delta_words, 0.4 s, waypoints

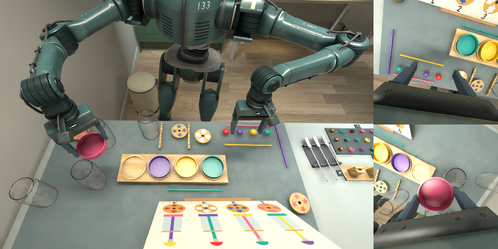R -281 515 252, 11 98 -13, -77 0 -63, 81. L 221 562 334, 1 98 -18, -100 0 -2, 88. Base. Camera 726, 2 84 53, 100 -2 0

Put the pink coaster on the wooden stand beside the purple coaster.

R right 78 down 61 near 8 ccw 5 close 10 L right 0 B500500500
